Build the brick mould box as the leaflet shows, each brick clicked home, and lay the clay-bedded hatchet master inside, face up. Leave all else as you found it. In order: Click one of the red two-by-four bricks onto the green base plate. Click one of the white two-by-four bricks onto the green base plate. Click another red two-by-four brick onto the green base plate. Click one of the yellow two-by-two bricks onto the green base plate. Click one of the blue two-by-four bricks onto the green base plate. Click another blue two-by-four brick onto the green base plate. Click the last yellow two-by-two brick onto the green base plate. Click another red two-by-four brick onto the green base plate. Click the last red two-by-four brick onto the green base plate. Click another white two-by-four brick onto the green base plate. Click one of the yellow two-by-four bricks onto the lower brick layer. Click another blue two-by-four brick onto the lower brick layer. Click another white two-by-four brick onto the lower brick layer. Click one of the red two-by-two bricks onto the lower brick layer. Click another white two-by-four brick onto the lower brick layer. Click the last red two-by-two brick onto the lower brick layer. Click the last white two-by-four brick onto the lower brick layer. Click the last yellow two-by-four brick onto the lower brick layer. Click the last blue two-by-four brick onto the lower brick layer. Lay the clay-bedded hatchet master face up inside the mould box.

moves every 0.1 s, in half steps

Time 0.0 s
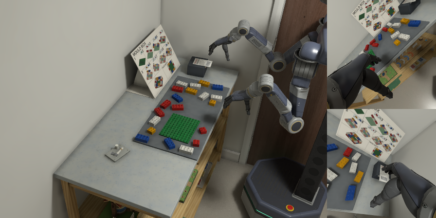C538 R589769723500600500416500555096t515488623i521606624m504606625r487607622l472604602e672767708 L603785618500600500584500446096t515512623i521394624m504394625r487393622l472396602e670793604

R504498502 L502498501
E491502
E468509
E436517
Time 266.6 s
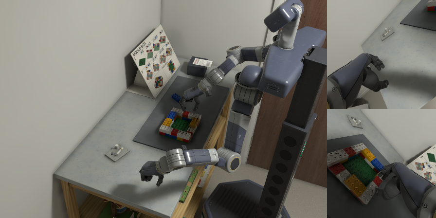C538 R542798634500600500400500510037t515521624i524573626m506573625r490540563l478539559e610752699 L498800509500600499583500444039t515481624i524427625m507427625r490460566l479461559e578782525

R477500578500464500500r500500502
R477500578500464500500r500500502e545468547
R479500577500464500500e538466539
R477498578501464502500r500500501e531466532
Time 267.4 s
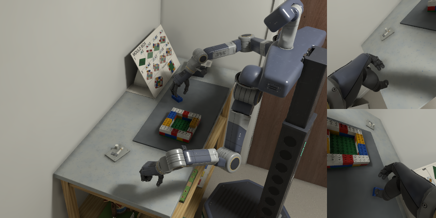C538 R531798669500600500410500457039t515520624i524573626m506574626r490540566l479539560e625742713 L498800509500600500583500444039t515481624i524427625m507427625r490460566l479461559e577782525

R481522565500466500500
R488530544500472500500
R497532521501480502500
R501526509501490502500
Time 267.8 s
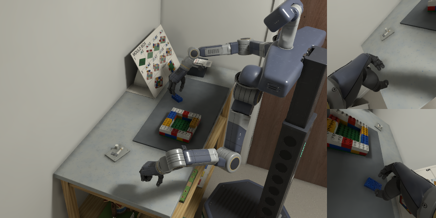C538 R528804679500600500421500439039t515520624i524573626m506574626r490540566l479539560e623746711 L498800509500600499583500444039t515481624i524427625m507427625r490460566l479461559e578782525

R503516501
R503510501
R503506501
hold
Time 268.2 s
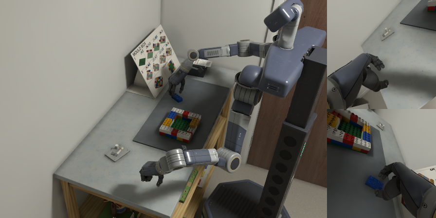C538 R528807679500600500422500438039t515520624i524573626m506574626r490540566l479539560e623748710 L498800509500600499583500444039t515481624i524427625m507427625r490460566l479461559e578782525

R503502501
R503500501
hold
hold
R507502496
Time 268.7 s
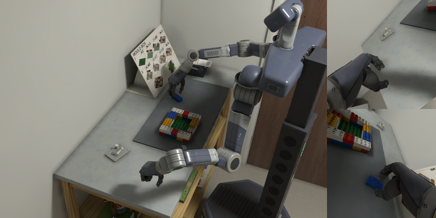C538 R528807679500600500421500438039t515520624i524573626m506574626r490540566l479539560e623748710 L498800509500600499583500444039t515481624i524427625m507427625r490460566l479461559e578782525

R509504492
R508504494501498497500
R504506499
R503514501500500500500e496502498
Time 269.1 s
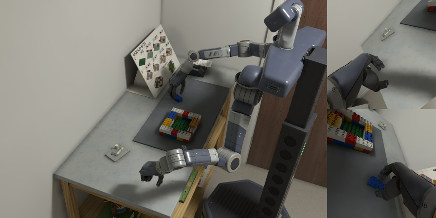C538 R529808678501600500422501437039t515520624i524573626m506574626r490540566l479539560e623749709 L498800509500600499583500444039t515481624i524427625m507427625r490460566l479461559e578782525

R502520499t500504501i500494500m500495500e501506497
R503518501i500493500e499506496
R503510501t500505500i500493500m500494500
Rt500506500i500493500m500494500
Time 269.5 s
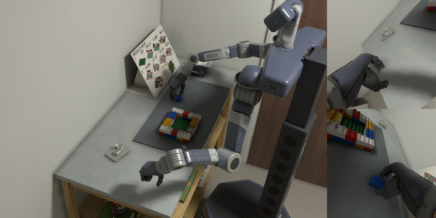C538 R529812678501600500422501438030t515523625i524568626m506569626r490540566l479539560e623750709 L498800509500600499583500444039t515481624i524427625m507427625r490460566l479461559e578782525

Rt500502499i499498499m500494499
Rt501508498i499494498m500497498
R504498502t502520495i498490497m500493497r500501498l500500498
R503480501500506500500t503531490i498485495m499489495r500500497l501500497
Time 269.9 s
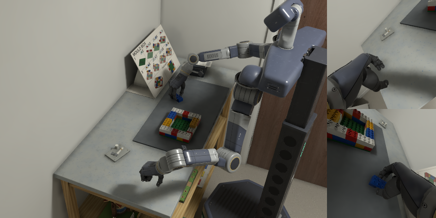C538 R529812678501600500421501438027t515525625i524566626m506567625r490541565l479539559e623750709 L498800509500600499583500444039t515481624i524427625m507427625r490460566l479461559e578782525

R504456495500512500500t503531489i498484495m499487495r500500497
R506432484500522500500t503531489i498483495m499486495r500500497l501501497
R509418467500530500500r500500497e507448524
R513432441500534500500m500486494r500500497l500500498
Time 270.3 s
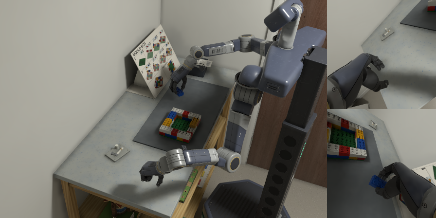C538 R530797673501600501411501454026t515526624i524566626m506567625r490540561l479540555e624742713 L498800509500600499583500444039t515481624i524427625m507427625r490460566l479461559e578782525

R518456416498534501500i497483494r500500497l500500498
R522478399498536501500
R521492395499536498500r500501497l500501498
R521498395499536498500
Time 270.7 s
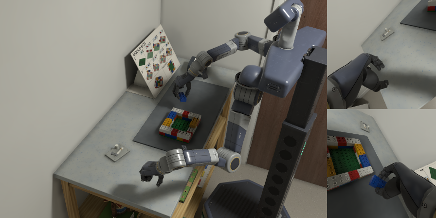C538 R534793651501600500402501479026t514525624i523566626m506566625r490541558l479540553e618737711 L498800509500600499583500444039t515481624i524427625m507427625r490460566l479461559e578782525

R522500396500536500500
R522498396498538501500r499501499l500501499e431518440
R522498396498538501500e425516427
R522500396500536500500e424514414
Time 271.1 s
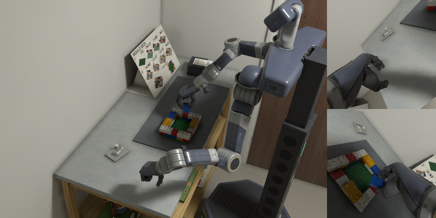C538 R538793627500600500400500507026t514525625i523566626m506566625r490542556l478541551e603741699 L498800509500600499583500444039t515481624i524427625m507427625r490460566l479461559e578782525

R522500396500536500500r500502499e426512400
R521502397500536500500
R522506404500534500500
R519516427500526500500
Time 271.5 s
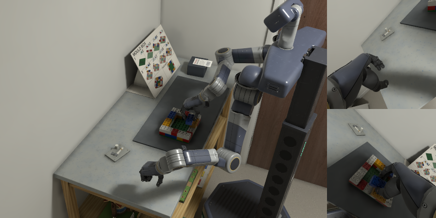C538 R542794605500600500405500532026t514525625i523566626m506566625r490543556l478541551e589745675 L498800509500600499583500444039t515481624i524427625m507427625r490460566l479461559e578782525

R512524453500518500500
R507522478500510500500
R504516495
R503508501
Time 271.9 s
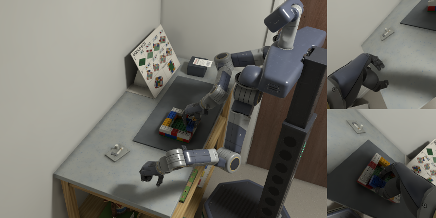C538 R543799601501600500408500538026t514525625i523566626m506566625r490543556l478541551e587748667 L498800509500600499583500444039t515481624i524427625m507427625r490460566l479461559e578782525

R501502502
hold
R503500501
hold
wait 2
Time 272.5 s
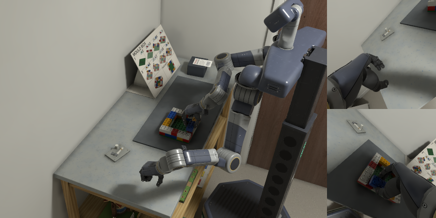C538 R543799601501600500408500538026t514525625i523566626m506566625r490543556l478541551e587748667 L498800509500600499583500444039t515481624i524427625m507427625r490460566l479461559e578782525

R502500503489504505500e507504517
R501504504479506509500
R502508503484504506500
R503510501
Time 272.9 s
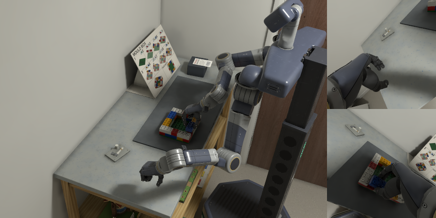C538 R543800601497599490409501541026t514525625i523566626m506566625r490543556l478541551e590750671 L498800509500600499583500444039t515481624i524427625m507427625r490460566l479461559e578782525

R503508501
R504506502
R504506502502500499500
R503506501504500499500
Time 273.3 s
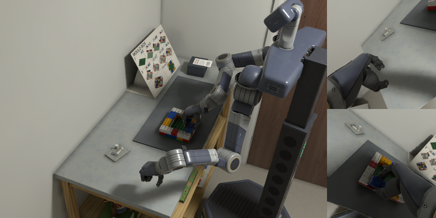C538 R543802601497600491409501541026t514525625i523566626m507566625r490543556l478541551e590751671 L498800509500600499583500444039t515481624i524427625m507427625r490460566l479461559e578782525

R502508499509500496500
R501510497514500496500
R501508497509500496500
R502506499
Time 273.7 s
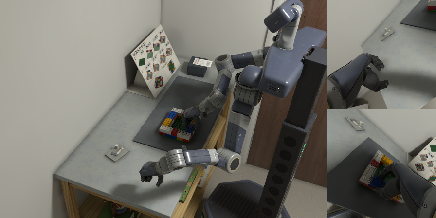C538 R543804601500600498409501541026t514525625i523566626m507566625r490543556l478541551e589750667 L498800509500600500583500444039t515481624i524427625m507427625r490460566l479461559e578782525

R503504501
R503504501
R498504501
R497502502
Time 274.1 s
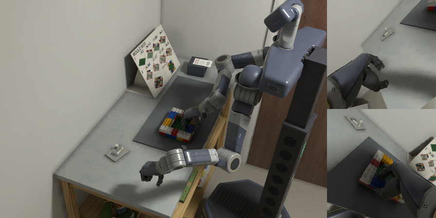C538 R542805601500600498409501541026t514525625i523565626m506566625r490543556l478541551e589751667 L498800509500600499583500444039t515481624i524427625m507427625r490460566l479461559e578782525

R504500499
R512500497e498496497
R509502499
R501504502
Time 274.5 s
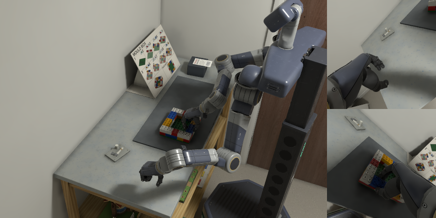C538 R543805601500600498409501541026t514525624i523566626m507566625r490543556l478541551e588750667 L498800509500600499583500444039t515481624i524427625m507427625r490460566l479461559e578782525

R499504503
hold
hold
hold
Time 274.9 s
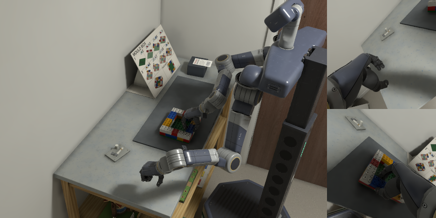C538 R543805601500600498409501541025t514525624i523565625m506566625r490543556l478541551e589750667 L498800509500600500583500444039t515481624i524427625m507427625r490460566l479461559e578782525

R501500502t502516496i499492498m499493498
R501498502t500501500i500501500m500500501
R501496502t500499500i500502500m500501500
R503494501t500498500i500503500m500503500
R507480500501496502500t500497500i500503500m500504500
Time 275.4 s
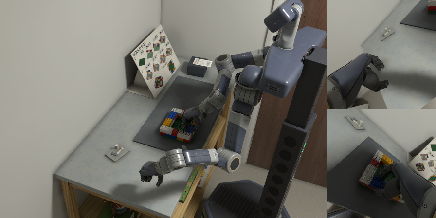C538 R543805601500600498409501541031t514522625i523568626m506568625r490543556l478541551e588750667 L498800509500600499583500444039t515481624i524427625m507427625r490460566l479461559e578782525

R509468499504494502500t500495500i500506500m500506500r500499502l500499502
R507476500503496501500t501497500m500504500r500496504l500499504
Rr500499505l500499503
Rt501501500r500499503l501499505
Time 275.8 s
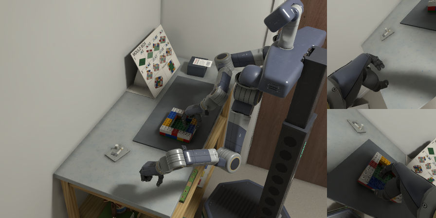C538 R544800601500600500408500538040t515519625i523573626m506573625r490541560l478540555e588748667 L498800509500600499583500444039t515481624i524427625m507427625r490460566l479461559e578782525

Rt500507500i500495500m500496500r500500506l501499505
Ri500494500m500495500
Rt500506500i500494500m500495500
Rt500505500i500494500m500495500
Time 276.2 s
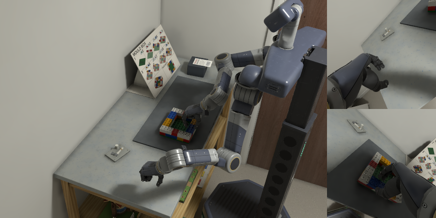C538 R544800601500600500408500538028t515525625i523568626m506569625r490541565l479539559e588749667 L498800509500600499583500444039t515481624i524427625m507427625r490460566l479461559e578782525

Rt500505500i500494500m500495500
Rt500505500i500494500m500495500
Rt500505500i500494500m500495500
Rt500505500i500494500m500495500
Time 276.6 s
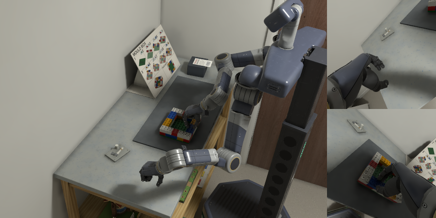C538 R544800601500600500408500538015t515531625i524560626m506562625r490541566l479539560e588749667 L498800509500600499583500444039t515481624i524427625m507427625r490460566l479461559e578782525

Rt500506500i500494500m500495500
Rt500506500i500493500m500495500
Rt500506500i500494500m500495500
Rt500506500m500495500
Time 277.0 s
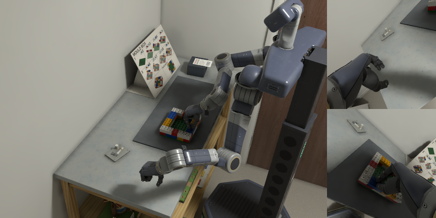C538 R544800601500600500408500538001t515538625i524553626m506556626r490541566l479539560e588749667 L498800509500600499583500444039t515481624i524427625m507427625r490460566l479461559e578782525

Rm500495500
R503504501t500508497i499495498m500497498
R503510501t501515494i498492496m500494496r500500498l500500498
R504520499t503524489i497488494m499491494r500500497
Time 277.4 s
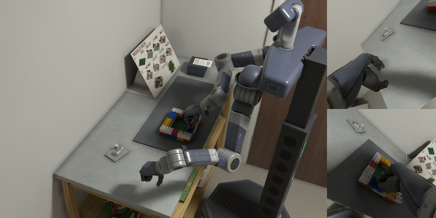C538 R543801601499600500408499538000t515543624i524550625m506552624r490541565l479539559e588749667 L498800509500600499583500444039t515481624i524427625m507427625r490460566l479461559e578782525

R507530500t504528485i496486493m499488493r500500497l501500497
R509534499t504527486i496487494r500500497e503510498
R509536499i495489495r500500497l501501498e502508496
R509536496i495492496m497489495r500500497l501501498
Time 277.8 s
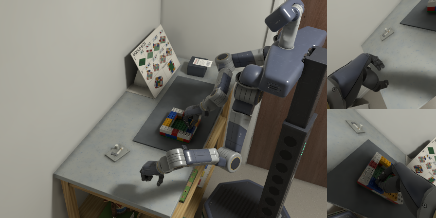C538 R543802601497600499408498538000t515545623i524546624m508551623r490540561l479540556e588749667 L499799509500600499583500444039t515481624i524427625m507427625r490460566l479461559e578782525

Ri496491496r500500497l500500498
R512538504i498490495l500500498
Rr500501497l500500498
R510530501i496493496l500501498 L498498504t500496500i500503500m499503500
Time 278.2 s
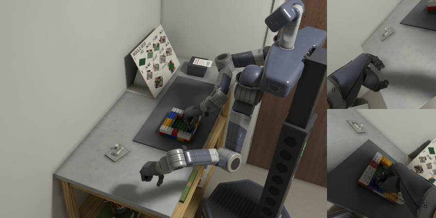C538 R543802601498600499408498538000t515545623i525545623m508550622r490541558l479540553e588749667 L498800509500600499583500444039t515481624i524427625m507427625r490460566l479461559e577782525

R506510501 L490498514500494500500t500495500i500504500m499504500
R501486502t503525487m497491496r499501499 L479500530500486500500i500504500
R499466503499502498500t502514493i497499499m498497498r500500501l500500501 L467498551500476500500t500496500i500504500m500504500
R504448509498504501500t500490500i499514502m500512501r500499504l500499503e492474506 L458496566500468500500t500501500i500499500m500499500
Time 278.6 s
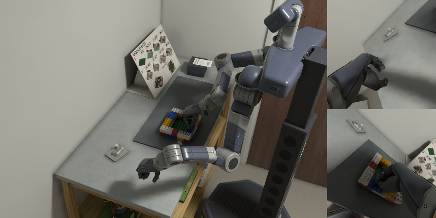C538 R542799601500600500408500539000t515548622i526548624m505551623r490542557l478541552e587748667 L493800515500600500589499454029t515475624i524432625m506431625r490460566l479461559e577784528

R519434526500506500500t500474502i499523502m501521502r500499508l501497505e494470521 L455498573500466500500t500493499i500503500m500503500r500499499
R533430546500508500500i500520501m500517502l501499506e503476537 L452500575498464501500t500498500i500502500r500499500
R545452568500508500500t500481502i499515500m500512501r500500504e517490558 L450500576499464503500t500494499i500503500r500500499
R555478586500508500500t500492500r500500502l500500502e534502576 L448500578501464502500t500501500i500501500r500501500
